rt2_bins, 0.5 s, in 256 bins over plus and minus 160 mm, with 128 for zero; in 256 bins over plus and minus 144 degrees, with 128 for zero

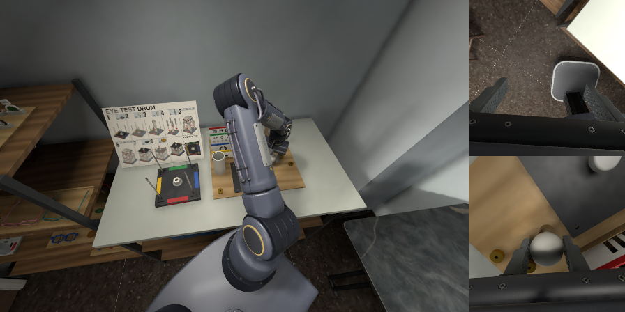R 296 -544 904, -1 0 -100, 90 43 -1, 45. L 423 331 1174, 0 0 -100, 0 -100 0, 110. Base. Head -42 52. Camera 28 -51 1601, 46 -41 -79, -67 -74 0

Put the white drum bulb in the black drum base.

0 128 128 150 128 128 128 178 128 128 128 128 128 128 0 128 128 128 128 128
